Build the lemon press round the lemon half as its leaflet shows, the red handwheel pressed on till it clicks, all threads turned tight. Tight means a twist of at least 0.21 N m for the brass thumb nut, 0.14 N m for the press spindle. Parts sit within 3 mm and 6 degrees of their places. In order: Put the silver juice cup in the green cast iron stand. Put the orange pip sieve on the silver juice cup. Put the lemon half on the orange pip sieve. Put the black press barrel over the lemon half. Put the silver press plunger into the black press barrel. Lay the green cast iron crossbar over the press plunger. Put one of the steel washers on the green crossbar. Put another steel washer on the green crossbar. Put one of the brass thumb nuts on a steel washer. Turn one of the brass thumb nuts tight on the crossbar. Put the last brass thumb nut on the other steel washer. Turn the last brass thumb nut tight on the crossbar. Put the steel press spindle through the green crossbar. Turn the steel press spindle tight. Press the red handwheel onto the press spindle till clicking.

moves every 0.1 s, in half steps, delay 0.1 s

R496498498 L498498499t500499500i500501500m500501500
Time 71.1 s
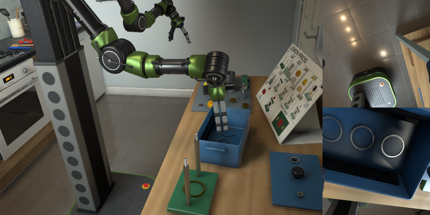C529 R541641483508600500496500400126t500425646i512574647m488574647e455580498 L518635728508599510576500435126t500575645i512426647m488426647e456586660

R493496496500500496500 L496496498503498499500t500491500i500509500m500509500
R483490494498502490500 L494492499505494494500t500488500i500512500m500512500
R470482489498504483500 L488494501512488490500t500489500i500511500m500511500
R459472483495506475500 L480498503516482486500t500489500i500511500m500511500
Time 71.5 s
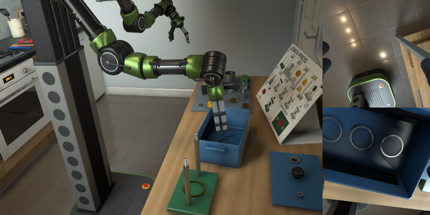C529 R540640482512599499495499400126t500425646i512574647m488574647e453581498 L518635728510599512577500436112t500566646i512436647m488436647e455587659

R448466480492506467500 L471504508522478484500t500489500i500511500m500511500
R440462476491506461500 L463510510527474482500t500489500i500511500m500511500
R432456474490506459500 L460512511530472482500t500489500i500511500m500511500
R425450470490506459500 L460514513532472483500t500497500i500503500m500503500
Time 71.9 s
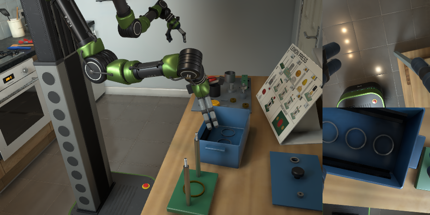C529 R531634479531595494491496400126t500425646i512574647m488574647e438589502 L513636730516595527585500448087t500553646i512448647m488448647e449591651

R417442468486508461500 L460514513531472484500t500486499i500511500m500511500
R410436465484508465500 L459514515531472487500t500499500i500501500m500501500
R405432462483508471500 L459516515531472489500t500486498i500511499m500511499
R401430460482508477500 L458516516532470490500t500503500i500499500m500499500
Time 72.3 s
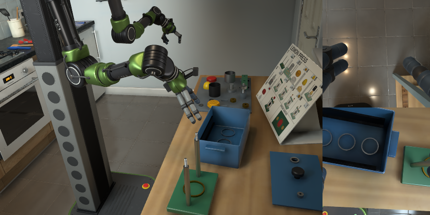C529 R515622472553583483485490402126t500425646i512574647m488574647e414596512 L506639734518585549594500465070t500544646i512456647m488456647e441595636

R401430460481508484500 L459516515531472491500
R402430458479508489500 L461512514531474493500i500496500m500496500
R408434461479508493500 L467510512525478495500
R415438465477508497500 L469510511520484497500
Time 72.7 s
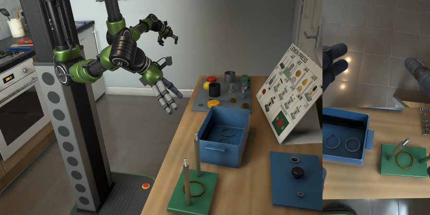C529 R500611466559576472479481404126t500425646i512574647m488574647e406596518 L500641737513576564598500479073t500546646i512456647m488456647e437596628

R429448472478508500500 L478508507513490497500
R447460477479506501500
R466476487 L496500500
hold
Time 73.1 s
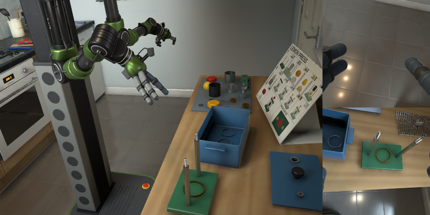C529 R488602461558571461476469408126t500425646i512574647m488574647e401596523 L496642738511571570599500485074t500546646i512455647m488455647e435596625

L498498499
R496500498
hold
hold
hold
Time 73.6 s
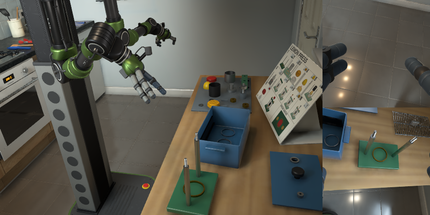C529 R487601460558571460475468409126t500425646i512574647m488574647e400596524 L496642738511571570599500485074t500546646i512455647m488455647e435596624

hold
R496498498 L497498501
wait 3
B500500499
B503498491
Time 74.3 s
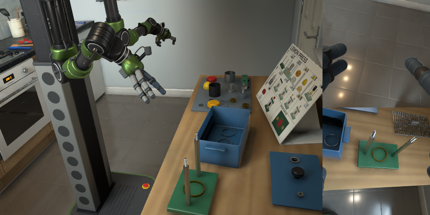C529 R487601460558571460475468408126t500425646i512574647m488574647e400596524 L496642738511571570599500485074t500546646i512455647m488455647e435596624

B508495478
B513491464
R503504495500500500500 B516488451
B520485440
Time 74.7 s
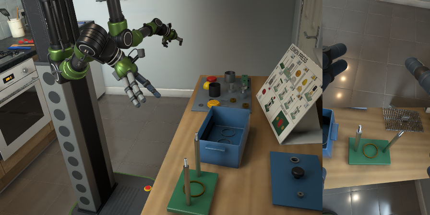C529 R480600451555571455468468411126t500425646i512574647m488574647e399596521 L511642728516571569597500477074t500546646i512455647m488455647e440596620

B523483432
B524481427
R496500498 B524481425
B524482426
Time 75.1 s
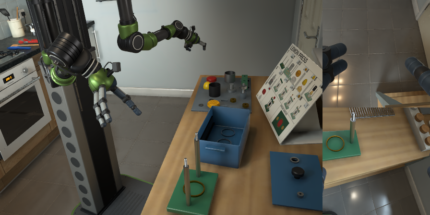C529 R461601427544571445451468419126t500425646i512574647m488574647e395596513 L547642691529571564591500458074t500546646i512455647m488455647e455596602

B523483431
B520485439
B516487449
B512491462
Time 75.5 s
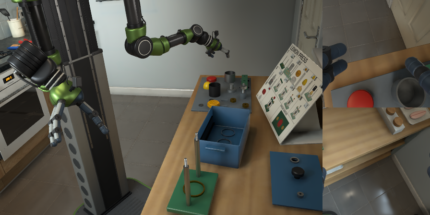C529 R437601408533571438436468430126t500425646i512574647m488574647e390596506 L573642651541571558581500441074t500546646i512455647m488455647e466596581

B508494476
hold
hold
hold
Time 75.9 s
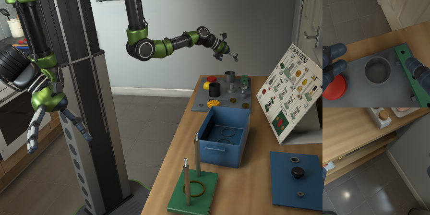C529 R429601404529571436432468434126t500425646i512574647m488574647e387596504 L579641638545571555577500437074t500546646i512455647m488455647e468596572

R501498503
hold
hold
hold
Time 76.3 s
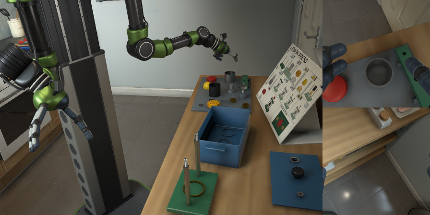C529 R429601405529571436432468434126t500425646i512574647m488574647e387596504 L579642639545571555577500437074t500546646i512455647m488455647e469596572

hold
hold
hold
L499498502496506503500
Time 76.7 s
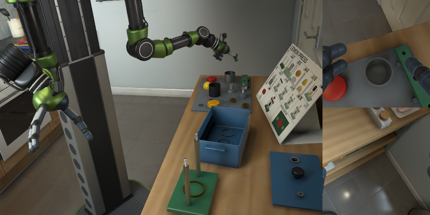C529 R429601404529571436432468434126t500425646i512574647m488574647e387596504 L579642638545571555577500437074t500546646i512455647m488455647e469596572

L499500502493512505500
L499506502490520511500
L500514500486528513500
L502518501485534517500
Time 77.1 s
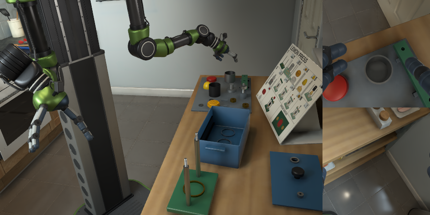C529 R429601404529571436432468434126t500425646i512574647m488574647e387596504 L579642638546575548572501431074t500546646i512455647m488455647e470596573

L502522501484536519500
L502522501483538520500
L502524501485538521500
L502522501486536522500
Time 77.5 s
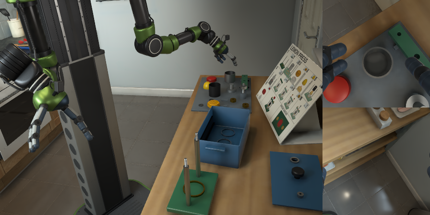C529 R429601404529571436432468434126t500425646i512574647m488574647e387596504 L580647638546584530555500416074t500546646i512455647m488455647e477595579

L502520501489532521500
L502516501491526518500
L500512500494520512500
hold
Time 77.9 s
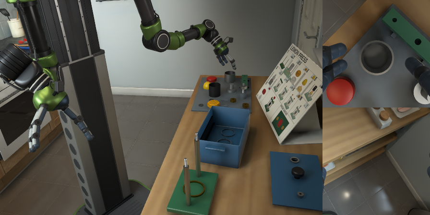C529 R429601404529571436432468434126t500425646i512574647m488574647e387596504 L580651638540590516538500407074t500546646i512455647m488455647e486593587

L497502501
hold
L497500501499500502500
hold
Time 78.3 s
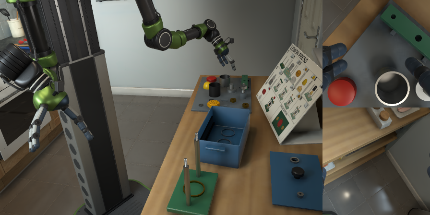C529 R429601404529571436432468434126t500425646i512574647m488574647e387596504 L580652638538591514535500406074t500546646i512455647m488455647e488592590

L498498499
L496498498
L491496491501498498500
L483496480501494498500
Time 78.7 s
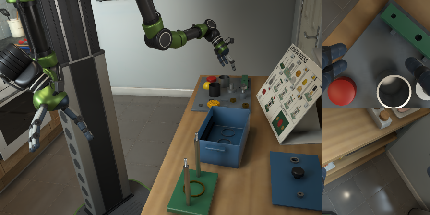C529 R429601404529571436432468434126t500425646i512574647m488574647e387596504 L580652638538592514535500406074t500546646i512455647m488455647e489592590

L471498465501490498500
L462502451500486500500
L457504444500486500500
L457504444500486500500
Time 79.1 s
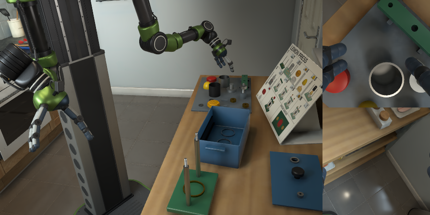C529 R429601404529571436432468434126t500425646i512574647m488574647e387596504 L576652631537591517541500409074t500546646i512455647m488455647e483594584

L466508457500488500500
L478514473500490500500
hold
L495506497
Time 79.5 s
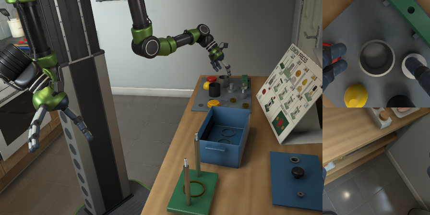C529 R429601404529571436432468434126t500425646i512574647m488574647e387596504 L570654624536591520547500412074t500546646i512455647m488455647e474596577

L497502501
hold
hold
L502504501494500508500
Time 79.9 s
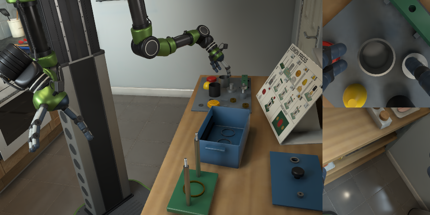C529 R429601404529571436432468434126t500425646i512574647m488574647e387596504 L570654624536591520547500412074t500546646i512455647m488455647e474596576

L504510500488500519500
L508516502484500528500
L507520504481500533500t500496500i500504500m500504500
L507522504480500535500t500497500i500503500m500503500
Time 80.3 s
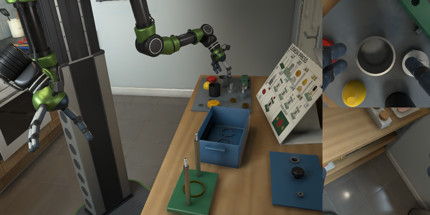C529 R429601404529571436432468434126t500425646i512574647m488574647e387596504 L571656624525596513548500412074t500546646i512455647m488455647e478595580

L505522503482500536500t500497500i500503500m500503500
L504522502483500532500t500497500i500503500m500503500
L501522503487500525500t500492500i500506500m500506500
L499520502491500513500t500497500i500502500m500502500
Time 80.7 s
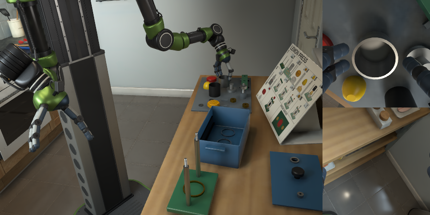C529 R429601404529571436432468434126t500425646i512574647m488574647e387596504 L572661624505600502548500412066t500542646i512459647m488459647e490592588

L498518499t500501500i500499500m500499500
L498512499499500502500
hold
hold
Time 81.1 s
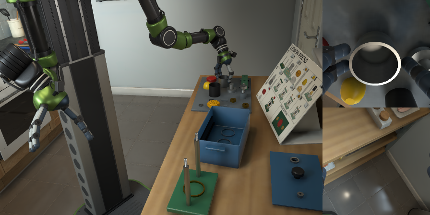C529 R429601404529571436432468434126t500425646i512574647m488574647e387596504 L572664624500600500548500412064t500541646i512460647m488460647e494591591

Lt500496500i500504500m500504500
Lt500495500i500505500m500505500
Lt500495500i500505500m500505500
Lt500495500i500505500m500505500
Lt500495500i500505500m500505500
Lt500499500i500505500m500499500
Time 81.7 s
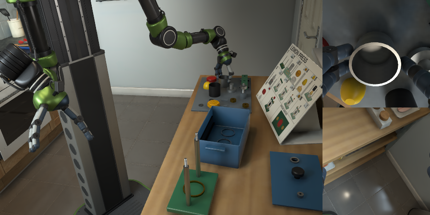C529 R429601404529571436432468434126t500425646i512574647m488574647e387596504 L572664624500600500548500412055t500536646i512465647m488464647e494590591

Lt500496499i500502499m500503499
Lt500492498i500505499m500506499
Lt500488498i500508499m500510499
L497490501t500489498m500509499
L497482501t500489498i500509499m500510499
L497470501
L497462501
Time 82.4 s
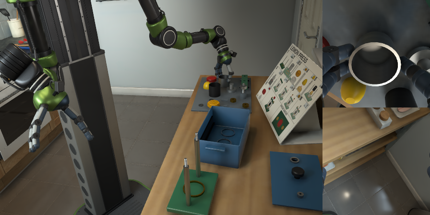C529 R429601404529571436432468434126t500425646i512574647m488574647e387596504 L572664624500600500548500412052t500534645i512465647m488465647e494591590

L497462501
L497470501
L498480499
L498490499
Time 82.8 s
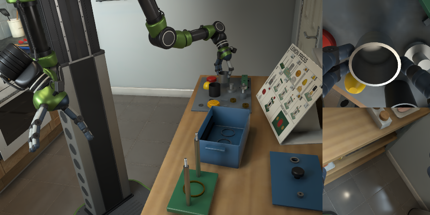C529 R429601404529571436432468434126t500425646i512574647m488574647e387596504 L571657624500600500548500412052t500534645i512465647m488465647e493591590

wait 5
L496496500
hold
hold
hold
L497482494500506500500
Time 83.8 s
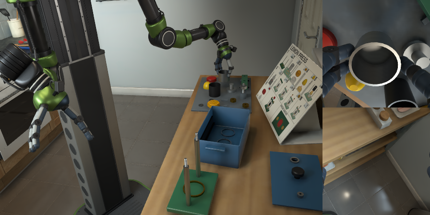C529 R429601404529571436432468434126t500425646i512574647m488574647e387596504 L571657624500600500548500412052t500534645i512465647m488465647e493591590

L493468483500514500500
L488450458500522500500
L479442431500528500500
L472442402500528500500
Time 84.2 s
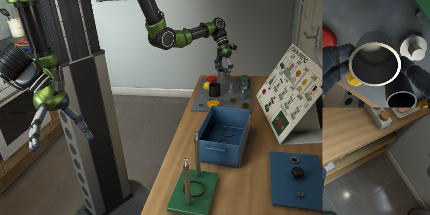C529 R430601405529571436432468434126t500425646i512574647m488574647e387596504 L571652621500600500542500409052t500534645i512465647m488465647e492591588

L468448387500528500500
L464456378500526500500
L463460375500524500500
L463466375499524502500
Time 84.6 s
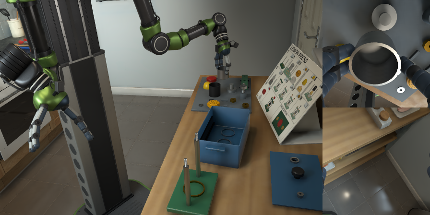C529 R429601404529571436432468434126t500425646i512574647m488574647e387596504 L566643603500600501525501403052t500534645i512465647m488465647e485594580

L462468377497524501500
L461470376497526501500
L461472376498526499500
L460474373500526500500
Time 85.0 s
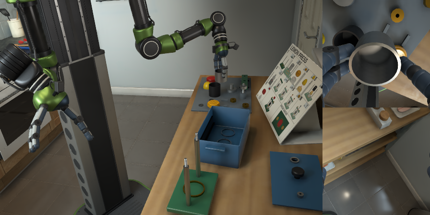C529 R429601404529571436432468434126t500425646i512574647m488574647e387596504 L559638581500600501511501401052t500534645i512465647m488465647e476596574

L459474375499526502500
L459474375497526501500
L459474375497526501500
L459476375497528501500
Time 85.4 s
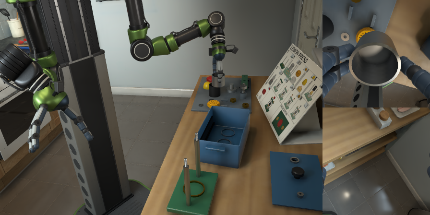C529 R429601404529571436432468434126t500425646i512574647m488574647e387596504 L551633556500600501493501400052t500534645i512465647m488465647e468596572

L459476375497528501500
L459474375497528501500
L460474373497528501500
L460474373497528501500
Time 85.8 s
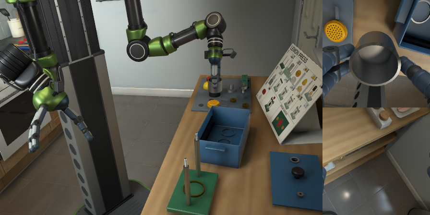C529 R429601404529571436432468434126t500425646i512574647m488574647e387596504 L545629536500600501478501403052t500534645i512465647m488465647e468596572

L460474373497528501500
L460474373499528502500
L461472374500528500500
L461472374498530499500
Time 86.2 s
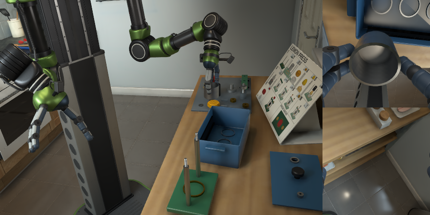C529 R429601404529571436432468434126t500425646i512574647m488574647e387596504 L538625514500600502461501408052t500534645i512465647m488465647e473596569

L461472376497530501500
L459472375497528501500
L460472373499528502500
L460472373499528502500
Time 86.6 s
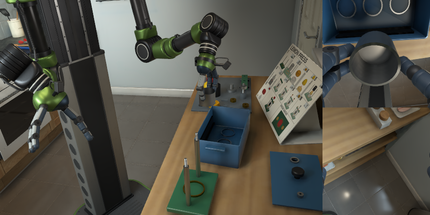C529 R429601404529571436432468434126t500425646i512574647m488574647e387596504 L531620492500600502445502416052t500534645i512465647m488465647e481595560

L460470373499528502500
L459470375497526501500
L461468376498526499500
L460468378498526499500
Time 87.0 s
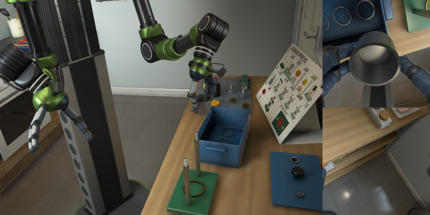C529 R429601404529571436432468434126t500425646i512574647m488574647e387596504 L523616469500600502432501427052t500534645i512465647m488465647e487591546

L460468378498526499500
L458470377499528502500
L460472378499530502500
L463480389497532501500
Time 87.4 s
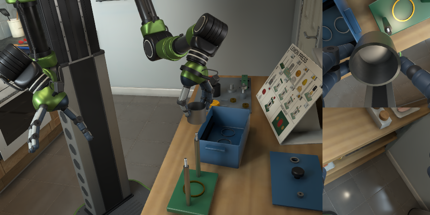C529 R429601404529571436432468434126t500425646i512574647m488574647e387596504 L516611447500600502421502439052t500534645i512465647m488465647e491583529

L469492407498532499500
L479504440498528499500
L487508469498522499500
L496506491
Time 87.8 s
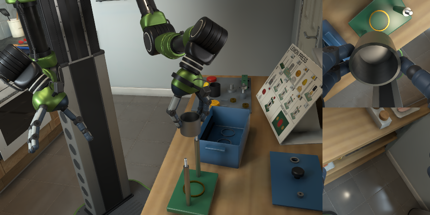C529 R429601404529571436432468434126t500425646i512574647m488574647e387596504 L510610429501600503410502457052t500534645i512465647m488465647e493571513

L497502501497506501500
hold
hold
L501498503500500500500
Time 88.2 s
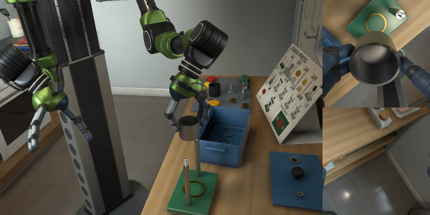C529 R429601404529571436432468434126t500425646i512574647m488574647e387596504 L510611428501600501408501460052t500534645i512465647m488465647e493571513

hold
hold
hold
hold
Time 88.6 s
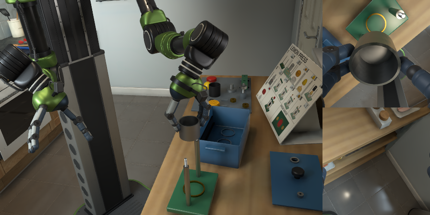C529 R429601404529571436432468434126t500425646i512574647m488574647e387596504 L510611428501600502408501460052t500534645i512465647m488465647e493571512

L502496505
hold
L502498505
hold
L500498504
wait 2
R501502503 L500500504
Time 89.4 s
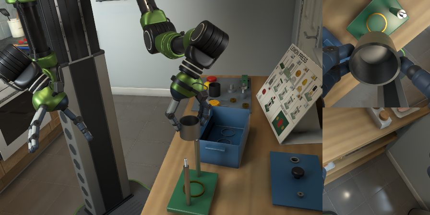C529 R429601404529571436432468434126t500425646i512574647m488574647e387596504 L510611428501600502408501460052t500534645i512465647m488465647e493571513

R501514503e499516497 L500512504e502514496
R498532504e501534498 L501532503e502530496
R498548504e500548500 L499548502e501546498
R499556502e500552500 L499554502e501550498
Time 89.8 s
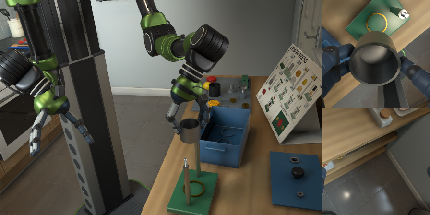C529 R429605404529571436432468434126t500425646i512574647m488574647e387598504 L510615428501600502408501460052t500534645i512465647m488465647e493573513

R501554503e500552500 L499552502e501550498
R501542503e501552494 L500542504e502548496
R498522504e502536492 L500522504e502532496
hold
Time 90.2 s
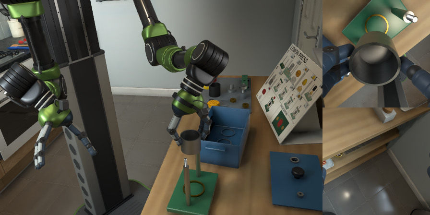C529 R429614404529571436432468434126t500425646i512574647m488574647e387607504 L510624428501600502408501460052t500534645i512465647m488465647e493583513

L499498502
R500500504
hold
R501500503
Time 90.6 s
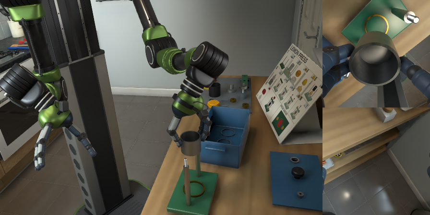C529 R429615404529571436432468434126t500425646i512574647m488574647e387609504 L510624428501600502408501460052t500534645i512465647m488465647e493585513

L501500503
L501518503
L500540500
L498568499
L499586497
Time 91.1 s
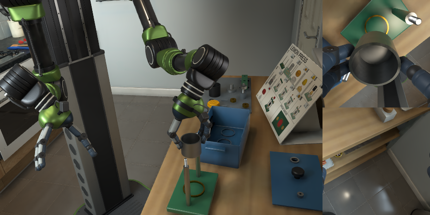C529 R429615404529571436432468434126t500425646i512574647m488574647e387609504 L510627428500600502408501460052t500534645i512465647m488465647e493585513

L501598498
L501598498
L500586500
L499572502
